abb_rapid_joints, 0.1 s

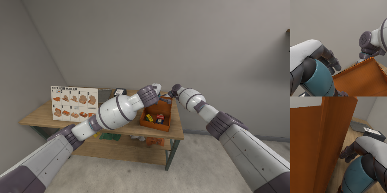R joints 76 18 -63 41 110 -76 -66, 810 -51 896, -26 21 -94, 17 97 17, 119, tips 21 -14 152, 29 130 154, 6 130 155. L joints 62 27 -55 120 8 -84 58, 703 -27 1114, 41 -9 -91, -90 10 -42, 56, tips 21 -20 153, 30 -96 155, 6 -97 155. Torso joints 541. Base. Head 5 37. Camera 150 8 1534, 80 7 -60, 9 -100 0
T_ROB_R: MoveAbsJ [76.1,17.9,-63.0,41.5,110.3,-76.3,-66.5], vmax, fine, tool0;
T_ROB_R: g_MoveTo 119.0;
T_ROB_R: Set_thumb [21.1,-14.0,151.7];
T_ROB_R: Set_index [29.5,129.7,153.5];
T_ROB_R: Set_middle [6.0,130.0,154.6];
T_ROB_L: MoveAbsJ [62.1,27.2,-55.1,119.6,8.5,-83.7,57.7], vmax, fine, tool0;
T_ROB_L: g_MoveTo 56.5;
T_ROB_L: Set_thumb [21.2,-19.6,153.4];
T_ROB_L: Set_index [29.6,-96.3,154.6];
T_ROB_L: Set_middle [6.1,-96.6,154.6];
Set_torso [541.1];
Set_base [0.0,0.0,0.0];
Set_head [4.9,36.9];

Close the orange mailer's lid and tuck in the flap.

T_ROB_R: MoveAbsJ [76.1,18.0,-63.0,41.8,110.3,-76.2,-66.3], vmax, fine, tool0;
T_ROB_R: Set_thumb [21.2,-14.2,152.4];
T_ROB_R: Set_index [30.1,130.3,153.6];
T_ROB_R: Set_middle [6.0,130.2,154.6];
T_ROB_L: MoveAbsJ [69.4,21.6,-52.6,108.5,24.1,-93.5,51.5], vmax, fine, tool0;
T_ROB_L: g_MoveTo 56.8;
T_ROB_L: Set_thumb [21.3,-19.6,153.4];
T_ROB_L: Set_middle [6.0,-96.9,154.2];
Set_base [-0.1,0.0,0.0];
